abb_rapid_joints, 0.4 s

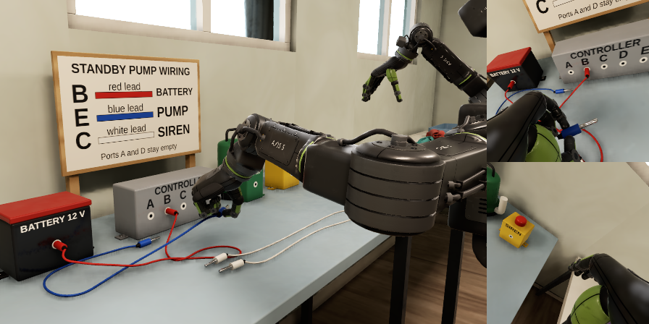R joints 111 65 -66 95 -96 100 -152, 465 -367 302, 0 0 -100, 100 0 0, 96, tips 15 -12 123, 21 106 124, 4 106 125, -13 107 122, -28 104 102. L joints 72 91 -67 117 71 -58 63, 453 399 83, 14 -29 -95, -90 -43 0, 3, tips 18 -34 106, 18 -58 108, 7 -45 66, -10 -42 59, -21 -40 53. Torso joints 301. Base. Camera -110 951 352, 66 -73 -19, -74 -67 0
T_ROB_R: MoveAbsJ [111.2,64.8,-65.7,95.1,-95.8,100.5,-151.6], vmax, fine, tool0;
T_ROB_R: g_MoveTo 96.0;
T_ROB_R: Set_thumb [14.9,-12.0,123.1];
T_ROB_R: Set_index [21.1,105.6,124.2];
T_ROB_R: Set_middle [3.9,106.3,125.3];
T_ROB_R: Set_ring [-12.6,106.7,121.6];
T_ROB_R: Set_little [-28.2,104.4,102.2];
T_ROB_L: MoveAbsJ [71.7,91.5,-67.3,117.4,70.9,-58.1,63.2], vmax, fine, tool0;
T_ROB_L: g_MoveTo 2.8;
T_ROB_L: Set_thumb [18.1,-33.5,106.1];
T_ROB_L: Set_index [18.3,-58.1,107.8];
T_ROB_L: Set_middle [6.7,-44.5,66.3];
T_ROB_L: Set_ring [-9.7,-41.8,58.7];
T_ROB_L: Set_little [-21.3,-40.4,53.4];
Set_torso [300.6];
Set_base [0.0,0.0,0.0];

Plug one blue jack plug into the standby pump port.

T_ROB_R: MoveAbsJ [111.3,64.8,-65.6,95.5,-95.8,100.7,-151.3], vmax, fine, tool0;
T_ROB_L: MoveAbsJ [71.7,91.8,-67.2,117.4,71.1,-58.2,62.9], vmax, fine, tool0;
T_ROB_L: g_MoveTo 0.0;
T_ROB_L: Set_thumb [18.2,-34.7,105.1];
T_ROB_L: Set_index [19.4,-54.6,106.7];
T_ROB_L: Set_middle [6.7,-44.5,66.4];
T_ROB_L: Set_ring [-9.8,-41.8,58.7];
T_ROB_L: Set_little [-21.0,-40.4,53.5];
Set_base [12.8,-17.4,2.1];
